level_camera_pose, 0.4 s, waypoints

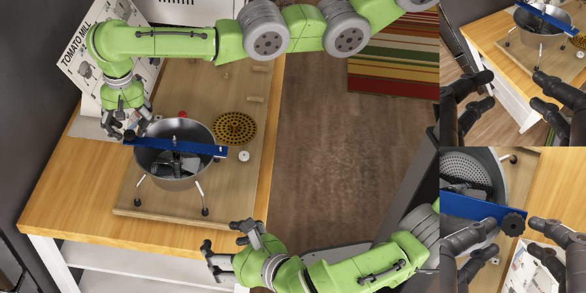R -211 827 769, 1 100 1, -99 1 -13, 36, tips 19 -25 146, 18 26 146, -18 26 146, -18 -26 147. L 12 781 438, -51 58 64, 78 0 62, 44, tips 18 30 146, 18 -30 146, -18 -30 146, -18 30 146. Base. Camera 1003, 0 76 65, 100 0 0
R447707442501600501401501487036t500500500i500500500m500500500r500500500 L503695359449558564578500562044t500500500i500500500m500500500r500500500 B500500500

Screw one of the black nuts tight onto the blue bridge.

R444706440500600500452500412036i500501500 L503695359449558564578500562045t500501500i500500501m500500501r500500501
